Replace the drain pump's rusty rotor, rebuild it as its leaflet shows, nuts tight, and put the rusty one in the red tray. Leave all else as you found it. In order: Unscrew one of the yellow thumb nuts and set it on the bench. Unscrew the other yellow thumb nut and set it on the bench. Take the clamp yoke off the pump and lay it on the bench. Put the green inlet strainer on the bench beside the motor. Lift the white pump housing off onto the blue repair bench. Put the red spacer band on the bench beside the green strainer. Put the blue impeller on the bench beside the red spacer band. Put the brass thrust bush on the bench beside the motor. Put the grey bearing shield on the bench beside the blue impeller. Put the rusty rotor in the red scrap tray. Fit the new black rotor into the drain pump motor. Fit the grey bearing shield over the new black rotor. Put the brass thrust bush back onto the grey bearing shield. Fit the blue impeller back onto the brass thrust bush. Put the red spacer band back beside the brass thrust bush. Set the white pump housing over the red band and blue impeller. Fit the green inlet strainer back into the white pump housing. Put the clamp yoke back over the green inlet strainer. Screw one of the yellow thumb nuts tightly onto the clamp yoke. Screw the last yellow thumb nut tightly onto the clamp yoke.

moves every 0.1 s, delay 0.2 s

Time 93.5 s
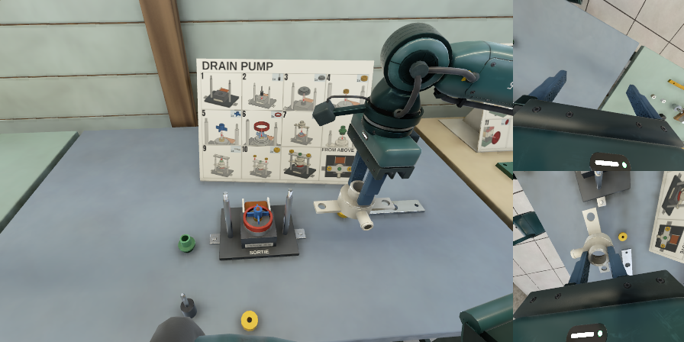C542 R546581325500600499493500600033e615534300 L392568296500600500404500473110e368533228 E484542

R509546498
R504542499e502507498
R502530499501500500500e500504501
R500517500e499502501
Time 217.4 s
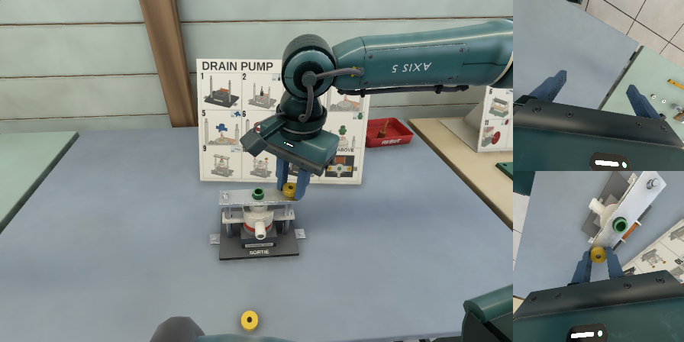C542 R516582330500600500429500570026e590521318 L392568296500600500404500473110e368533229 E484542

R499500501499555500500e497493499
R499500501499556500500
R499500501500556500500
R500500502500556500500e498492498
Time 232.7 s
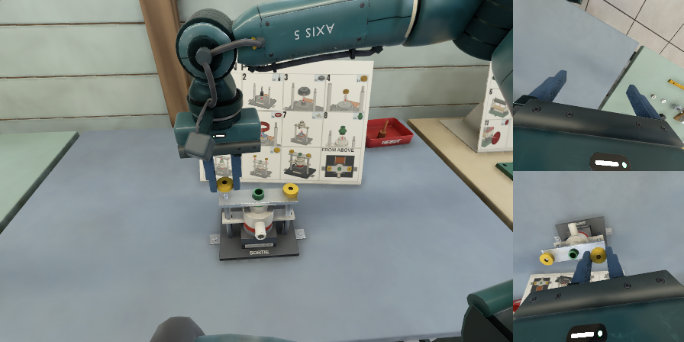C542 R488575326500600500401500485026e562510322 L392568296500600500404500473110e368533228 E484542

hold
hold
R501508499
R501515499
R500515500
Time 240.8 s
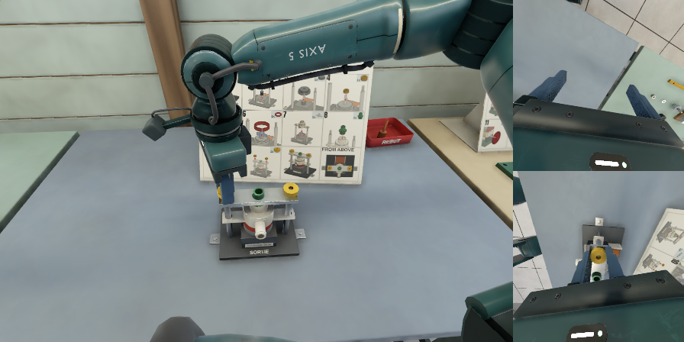C542 R487582327499600500474500596026e561513323 L392568296500600500404500473110e368533229 E484542

R501499501500556499500
R501499501500555500500
R501499501500556500500e495485493
R501499501499555500500
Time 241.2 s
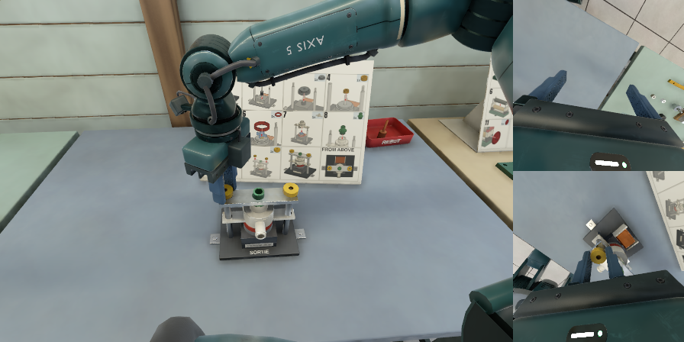C542 R487582327500600500554500584026e559507321 L392568296500600500404500473110e368533229 E484542

R501499501499555500500
R501499501500556500500
R501499501500556500500e491483489
R501499501500556499500
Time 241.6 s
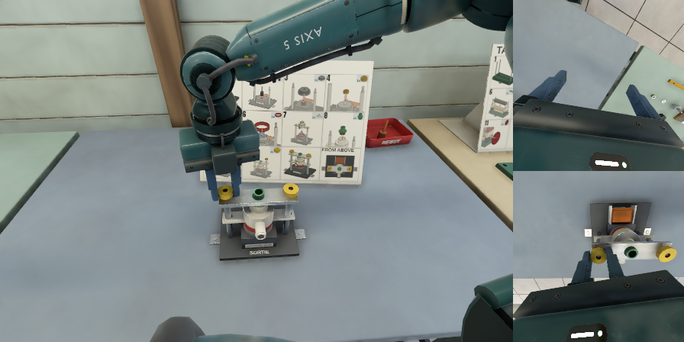C542 R487582327500600500598500517026e557502318 L392568296500600500404500473110e368533228 E484542

R501499501500556499500
R501499501500556500500
R501499501500556500500
R501499501500552500500
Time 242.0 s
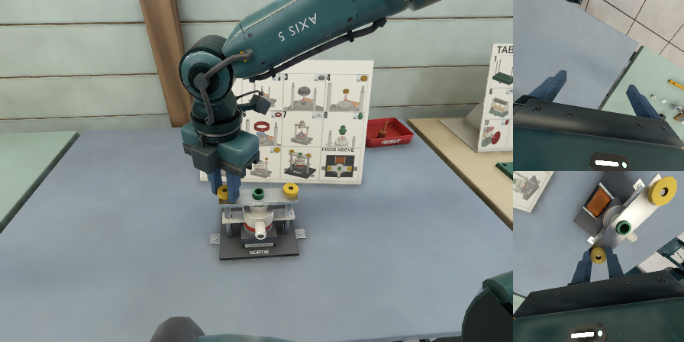C542 R487582327500600500579500438026e553495314 L392568296500600500404500473110e368533229 E484542

R501499501500532500500
R501499501500512500500
hold
hold
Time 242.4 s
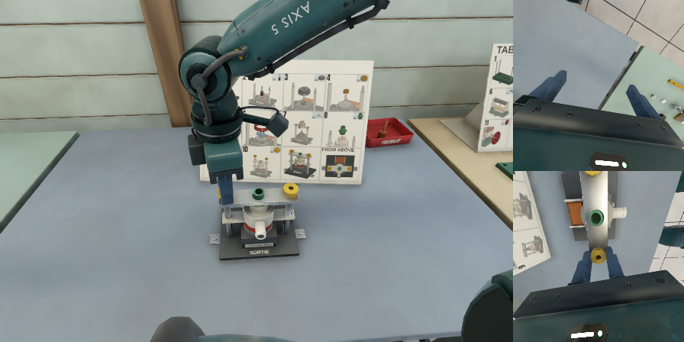C542 R488582327500600500521500402026e550490309 L392568296500600500404500473110e368533229 E484542

R501499501500476499510
R500499501500453499508
R500500501499445500500
R500501500500444500500
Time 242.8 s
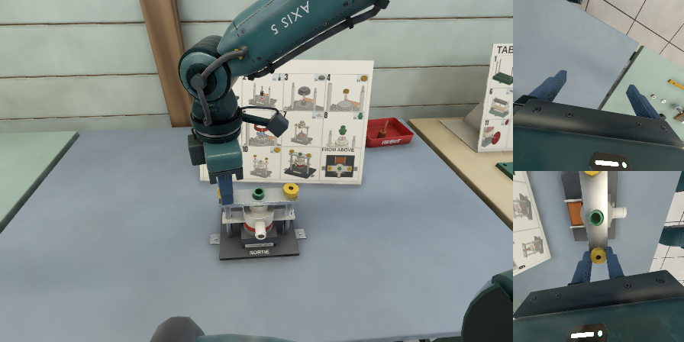C542 R488582327500600500533500405028e550490310 L392568296500600500404500473110e368533229 E484542

R500500500500444500500e509513510
R500500499500445500500
R500500500500445500500
R500500500500445500500
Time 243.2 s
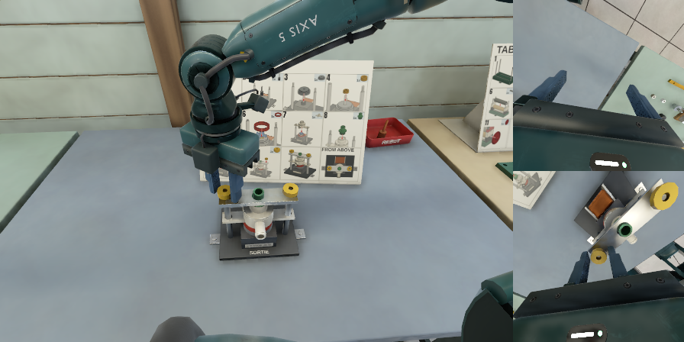C542 R488582328500600500592500460034e555497315 L392568296500600500404500473110e368533228 E484542

R500500500500445500500
R500500500500445500500
R500500500500445500500e505512505
R500501500500445501500
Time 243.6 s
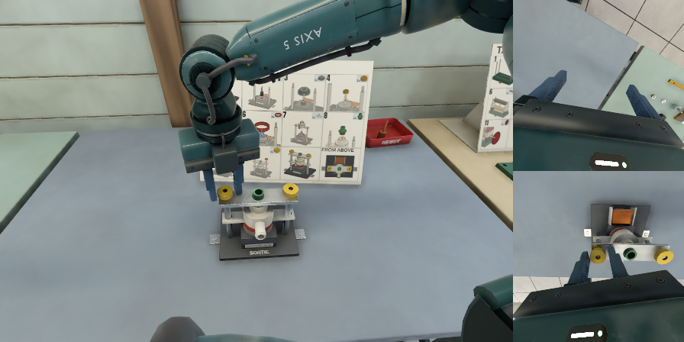C542 R488582328500600500591500541034e558504320 L392568296500600500404500473110e368533228 E484542

R500500499500444500500
R500500500500445500500e502510505
R499500500500444500500
R499500500500444500500
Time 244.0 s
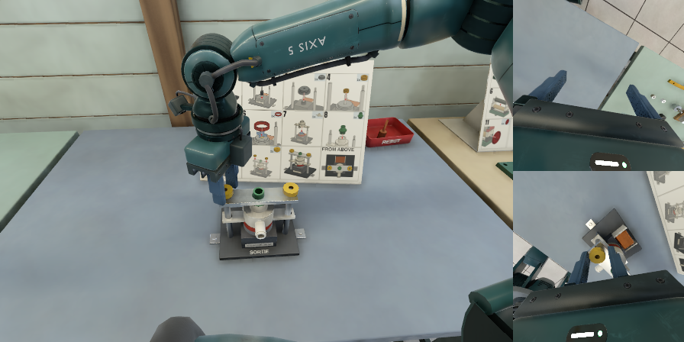C542 R488582328500600500531500595034e560509322 L392567296500600500404500473110e368533228 E484542

R500501500500445500500
R501500500500445500500e502509503
R500500500500445500500
R500500499500444500500
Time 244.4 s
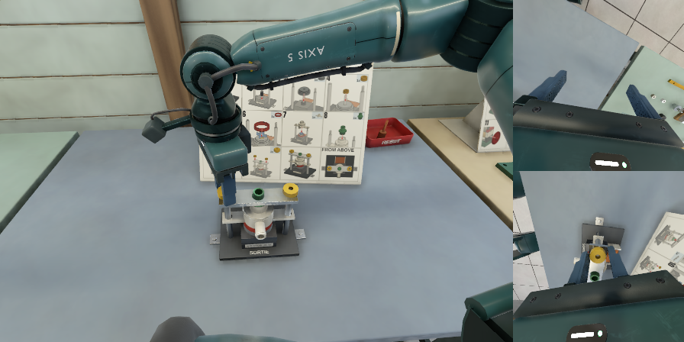C542 R488582328500600500450500586034e561515324 L392568296500600500404500473110e368533228 E484542

R500500500500445500500e501507502
R500500500500445500500
R499500500500445500500
R500500500500445500500
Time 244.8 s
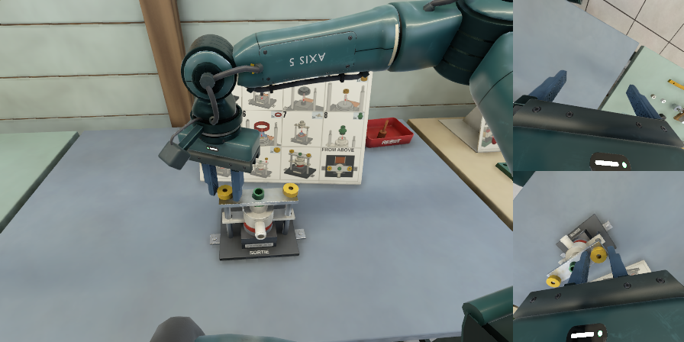C542 R488582328500600500402500520034e562518325 L392568296500600500404500473110e368533228 E484542

R500500500500445500500e501507502
R500500500500444500500
R500501500500445500500
R500500500500452500466
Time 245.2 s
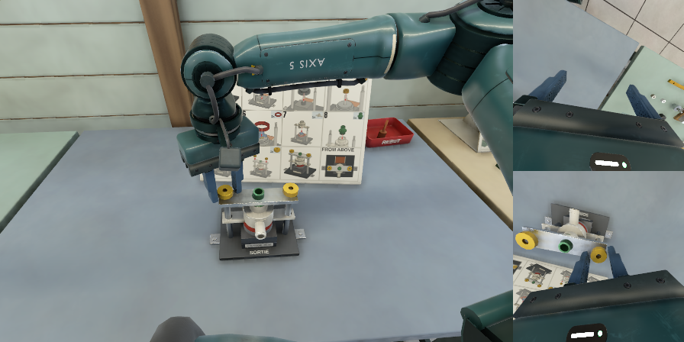C542 R488582328500600500419500442034e562522326 L392568296500600500404500473110e368533228 E484542

R500500500500491500500e500497499
R500500500500532500500
R500500501500553500500
R500500501500556500500
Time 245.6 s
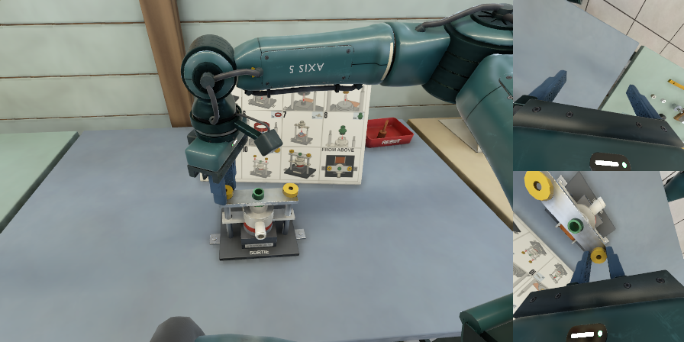C542 R488582327500600500461500408027e562524327 L392568296500600500404500473110e368533228 E484542

R500500501500556500500
R500500501500555500500e499491498
R500500501500556499500
R500500501500555499500e498489497
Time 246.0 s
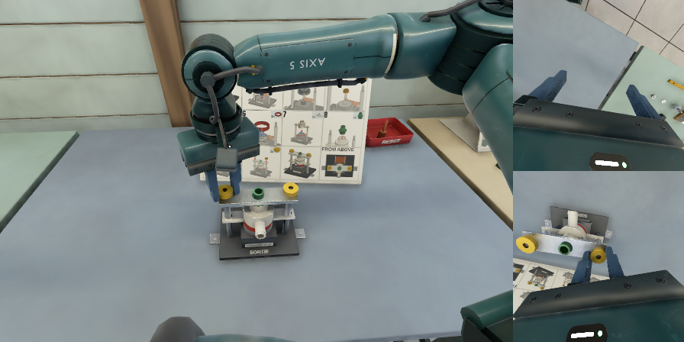C542 R488582327500600500407500464026e562521326 L392567296500600500404500473110e368533229 E484542

R500500501500555500500
R501500501500556500500
R501500501500556499500e498488496
R501500501499556499500
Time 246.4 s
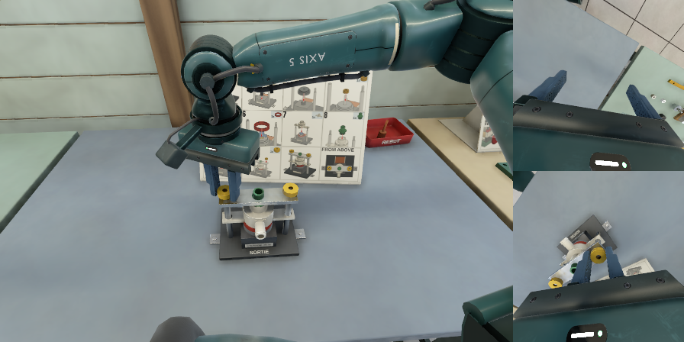C542 R487582327500600500411500545026e562517325 L392568296500600500404500473110e368533229 E484542

R501500501499556500500
R501500501500556500500
R501500501499556499500e496487495
R501500501499555499500
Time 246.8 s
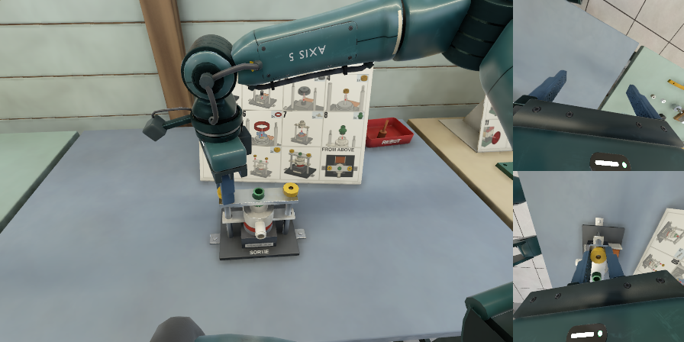C542 R487582327499600500474500596026e561513324 L392568296500600500404500473110e368533229 E484542

R501500501500555500500
R501500501500556500500
R501500501500556500500e495485493
R501500501500556500500
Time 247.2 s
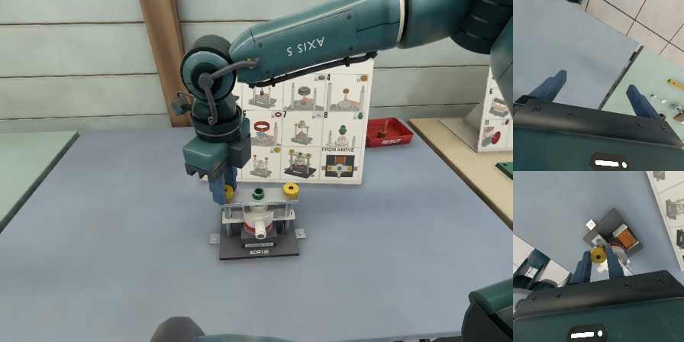C542 R487582327500600500554500584026e560508322 L392568296500600500404500473110e368533229 E484542

R501500501499555500500
R501500501499556500500
R501500501500556500500e492484490
R501500501500555499500
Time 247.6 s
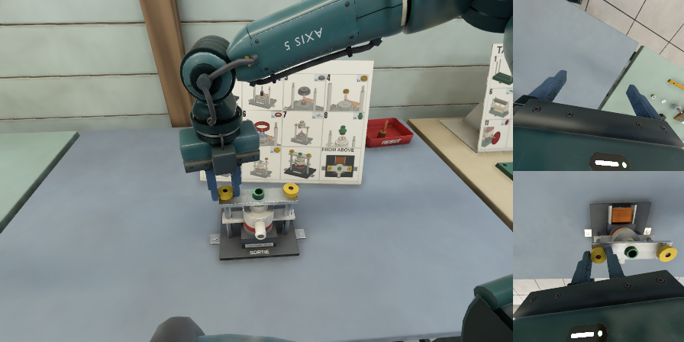C542 R487582327500600500599500517026e557502319 L392568296500600500404500473110e368533229 E484542

R501500501500555499500
R501500501500555499500
R501500501500556499500
R501500501500552499500
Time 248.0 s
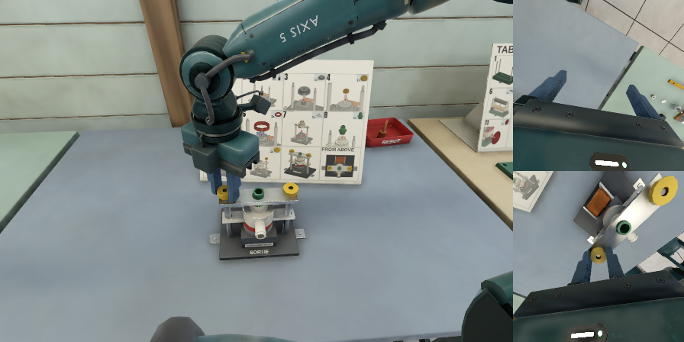C542 R487582327499600500579500439026e554496315 L392568296500600500404500473110e368533229 E484542

R501500501500533499500
hold
hold
hold
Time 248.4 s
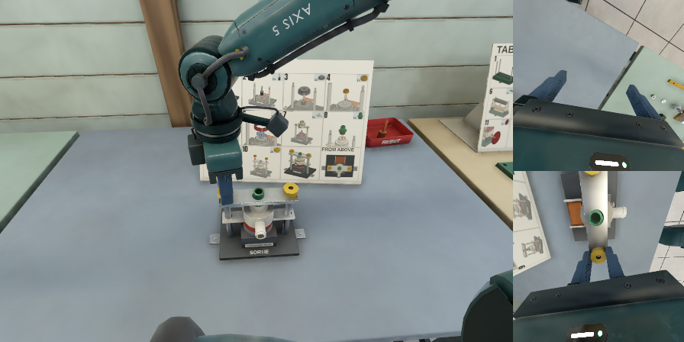C542 R487582327500600500521500402026e550490310 L392567296500600500404500473110e368533229 E484542

R501500501500477500510
R501500501500454500508e509511510
R500500501500445500500
R499500500500445500500
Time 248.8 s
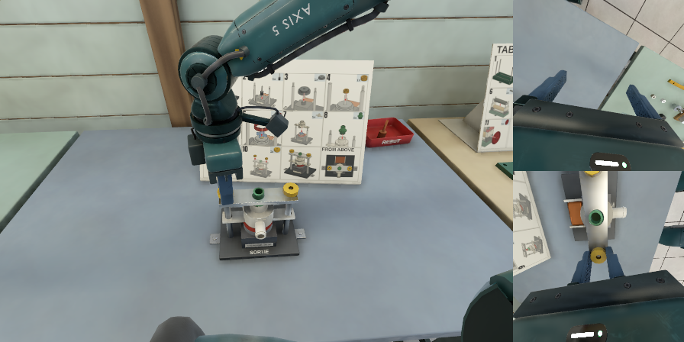C542 R488582328500600500532500405031e551491311 L392568296500600500404500473110e368533229 E484542

R500500500500444500500
R500500500500444500500
R500500500500445500500
R500500500501445500500
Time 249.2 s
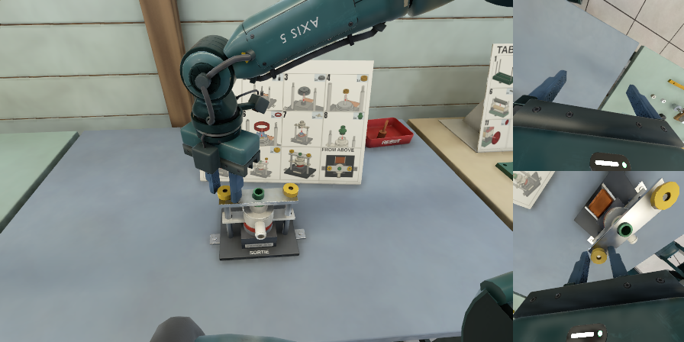C542 R488582328500600500592500460034e556498316 L392568296500600500404500473110e368533228 E484542

R500500500501445500500e504511506
R500501499500444500500
R500500499500445500500
R500500500500445500500
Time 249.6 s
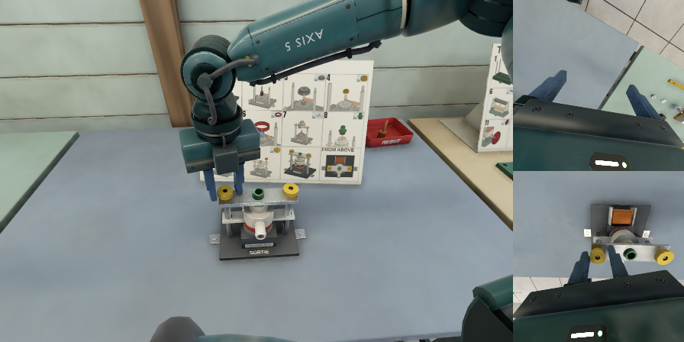C542 R488582328500600500591500541034e558504320 L392568296500600500404500473110e368533228 E484542

R500500500500445500500e503510504
R499500500500445500500
R499500500500444500500
R500500500500445500500
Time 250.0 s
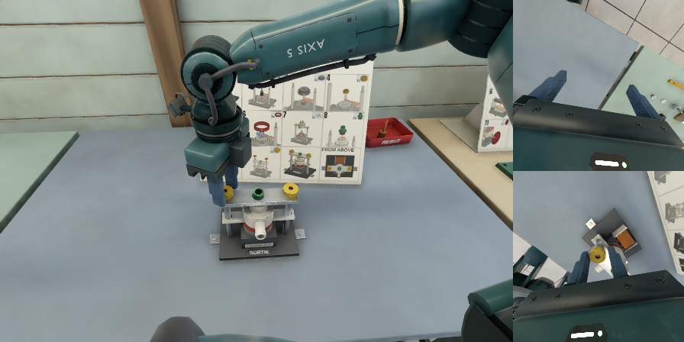C542 R488582328500600500531500595034e560510322 L392568296500600500404500473110e368533228 E484542

R500501500500445501500e503509503
R500501500500445500500
R500500500500445500500
R500500500500444500500
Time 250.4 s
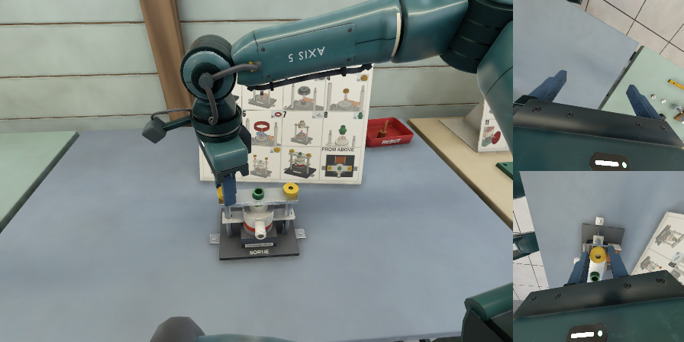C542 R488582328500600500450500586034e561514324 L392567296500600500404500473110e368533228 E484542

R500500500500445500500e501506502
R500500500500445500500
R500500500500445500500
R500500500500445500500
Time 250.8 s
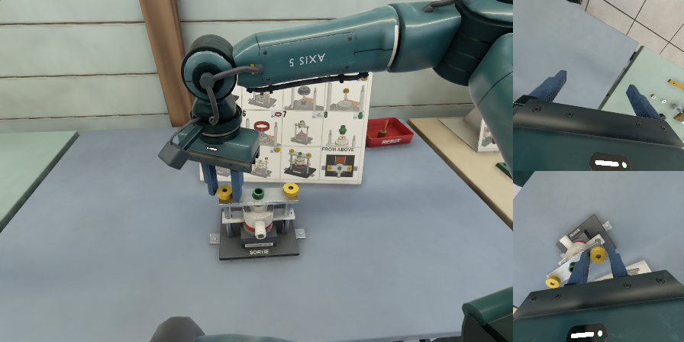C542 R488582328500600500402500521034e562518325 L392567296500600500404500473110e368533228 E484542

R500500500500444500500
R500500500500444500500e501507502
R500500500500445500500
R500500499500452500466
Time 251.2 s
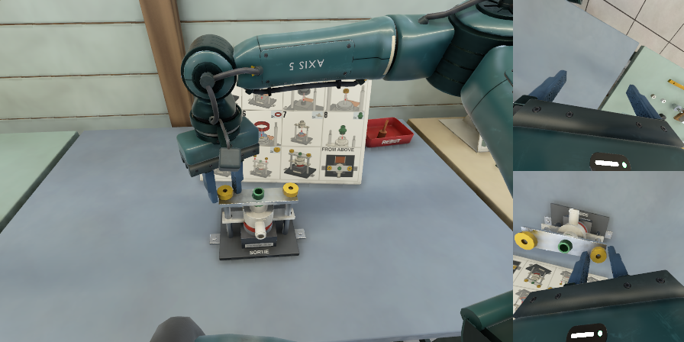C542 R488582328500600500419500441034e562523326 L392567296500600500404500473110e368533229 E484542

R500501500500491500500e501500500
R500500500500533500500
R500500501500552500500
R500500501500556500500e499492498
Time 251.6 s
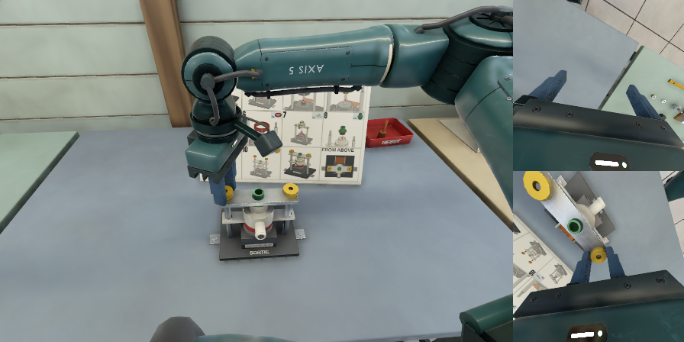C542 R488582327500600500461500408027e562525327 L392568296500600500404500473110e368533228 E484542

R500500501500556499500
R500500501500555499500
R500500501500555499500e499490497
R500500501500555499500
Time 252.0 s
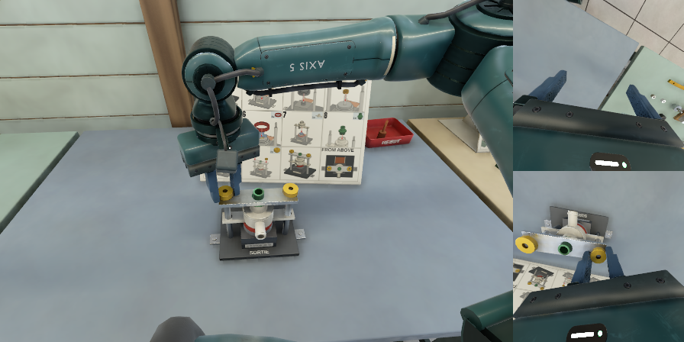C542 R487582328500600500407500464026e562522326 L392568296500600500404500473110e368533229 E484542

R500500501500555499500
R501500501500556499500e498489497
R501500501500556499500
R501500501500556499500
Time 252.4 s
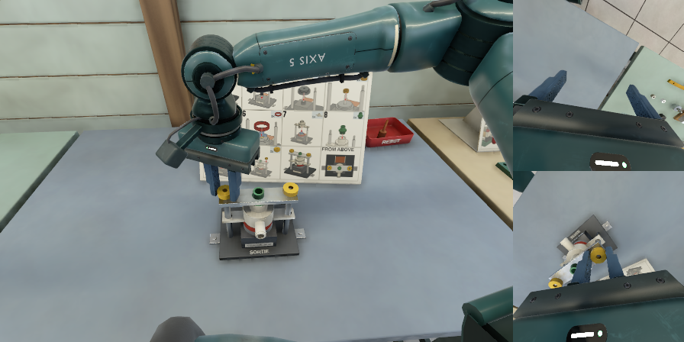C542 R487582327500600500411500545026e562518325 L392567296500600500404500473110e368533229 E484542

R501500501499555499500e497489496
R501500501499555499500
R501500501499555499500
R501500501500556500500
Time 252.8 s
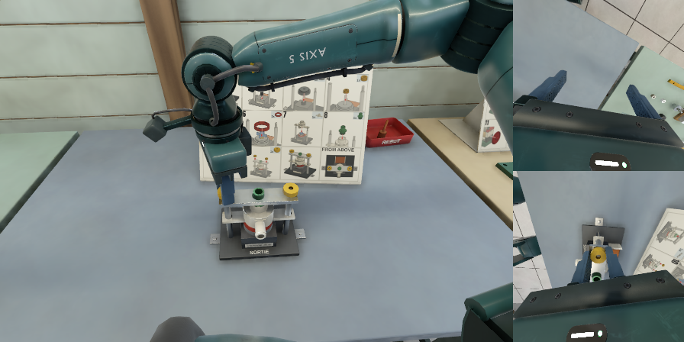C542 R487582327500600500474500596026e561513324 L392568296500600500404500473110e368533229 E484542

R501500501500556500500e496485494
R501500501499556500500
R501500501499555500500
R501500501499556500500
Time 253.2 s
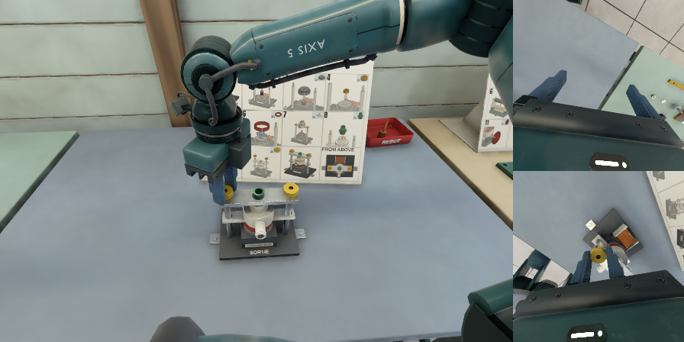C542 R488582327500600500554500584026e560508322 L392568296500600500404500473110e368533229 E484542

R501500501500555500500
R501500501500555500500e493485491
R501500501500555500500
R501500501500555500500
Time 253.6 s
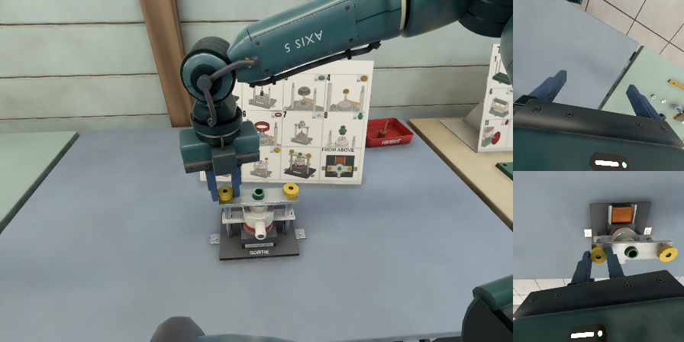C542 R487582327500600500599500517026e558503319 L392568296500600500404500473110e368533229 E484542

R501500501500556500500
R501500501500555500500e490483489
R501500501500555500500
R501500501500552500500
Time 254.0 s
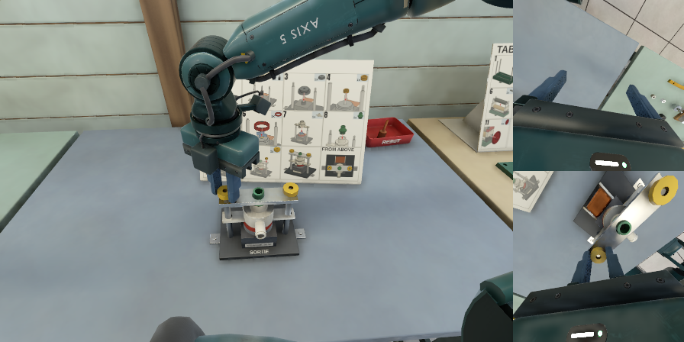C542 R487582327500600500579500438026e555497315 L392567296500600500404500473110e368533229 E484542

R501500501500533500500
hold
R501500502500502500500
hold
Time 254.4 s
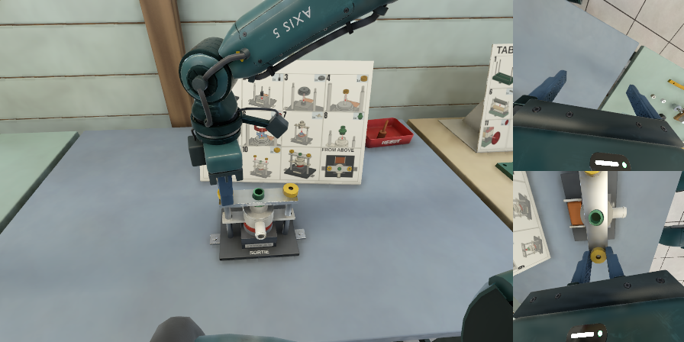C542 R487583327500600500521500402026e551491311 L392568296500600500404500473110e368533229 E484542

R501500501500496500510
R501500501500476500507
R500500500500456500500
R500500500500447500500
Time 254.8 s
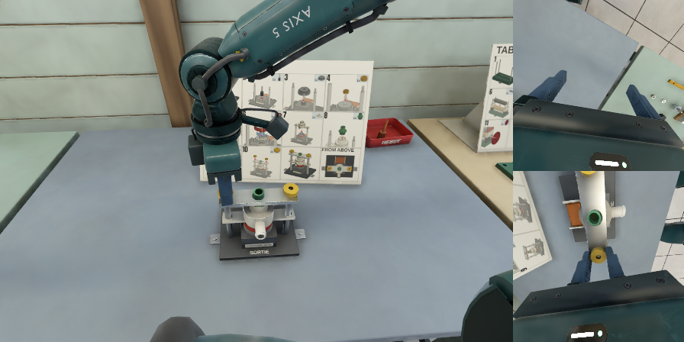C542 R488583328500600500521500402031e551491311 L392568296500600500404500473110e368533229 E484542

R500500500500445500500
R500500500500444500500
R500501500500444500500
R500501500500445500500e505512507
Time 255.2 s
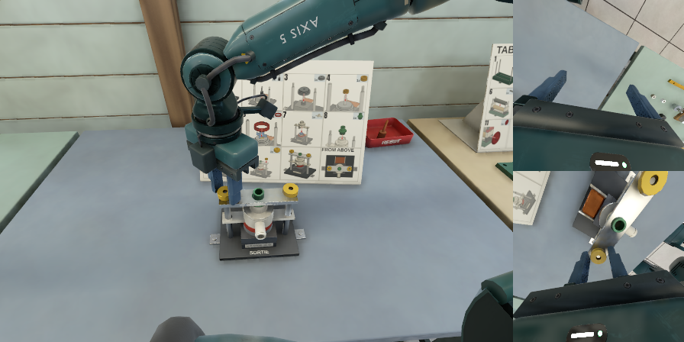C542 R488582328500600500581500442033e555497316 L392568296500600500404500473110e368533228 E484542

R500500500500445500500
R499499500501445500500
R500500500501445500500
R500501499500445500500
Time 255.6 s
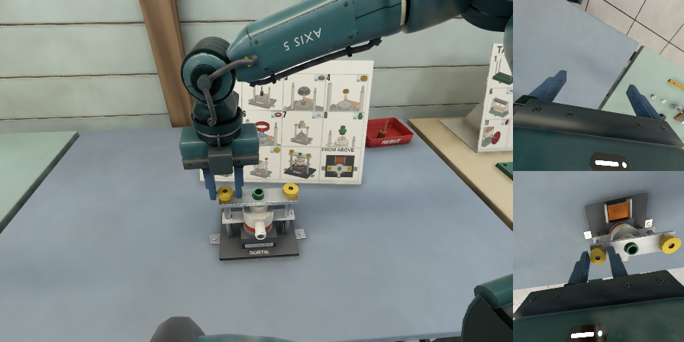C542 R488582328500600500598500522033e558503319 L392568296500600500404500473110e368533228 E484542

R500500500500444500500
R500500500500445500500e503510504
R500500500500445500500
R500500500500444500500
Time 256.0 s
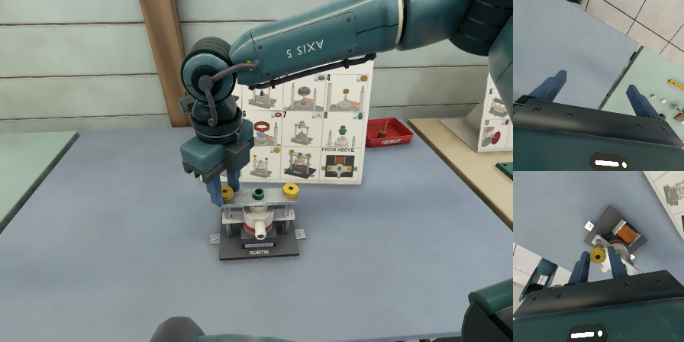C542 R488582328500600500550500587033e560510322 L392568296500600500404500473110e368533228 E484542

R500501500500445500500
R500500500500444500500e502509503
R500500500500445500500
R500500499500445500500
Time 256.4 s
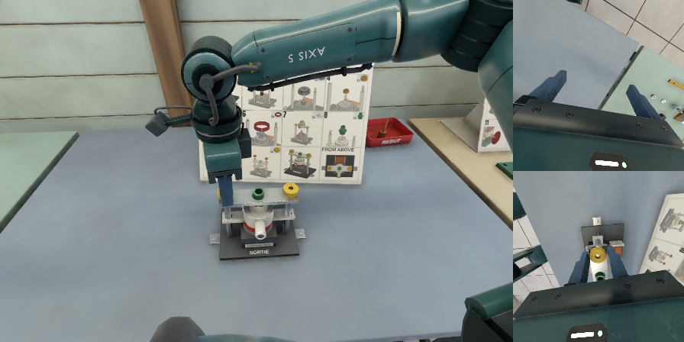C542 R488582328500600500469500595033e561515324 L392568296500600500404500473110e368533228 E484542

R500500500500445500500e501509503
R500500500500444500500
R500500500500445500500
R500501500500445500500e501507502
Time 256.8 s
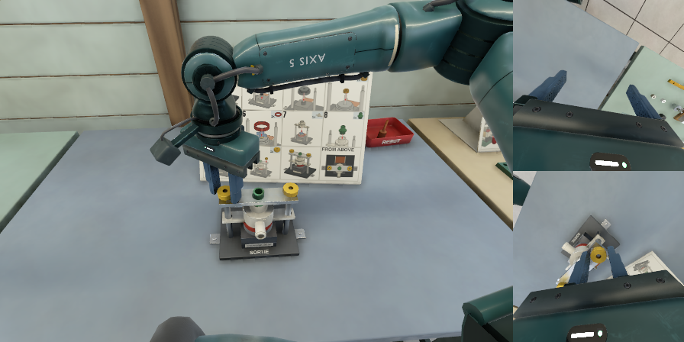C542 R488582328500600500409500541033e562518325 L392567296500600500404500473110e368533228 E484542

R500500500500445500500
R499500500500444500500
R500500500500444500500
R500500500500444500500e500505501
